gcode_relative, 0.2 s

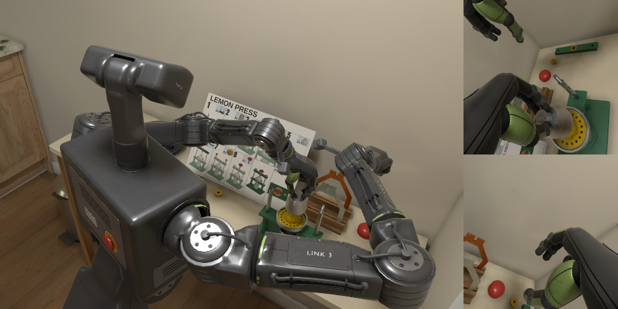R 582 -241 301, 34 -1 -94, 94 9 34, 54, tips 15 12 124, 24 81 125, 6 81 125, -10 40 66, -21 39 59. L 447 -132 234, 1 -1 -100, -81 58 -1, 14, tips 14 -32 124, 23 -60 125, 6 -62 124, -10 -43 56, -22 -42 51. Base. Camera -259 -547 977, 56 55 -62, 73 -68 7

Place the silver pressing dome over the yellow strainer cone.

T1 G91 G1 X0.0 Y0.4 Z0.1 A0.0 B0.0 C0.0 S54.3
T2 G91 G1 X0.2 Y-0.5 Z-17.7 A0.5 B0.7 C0.0 S0.0
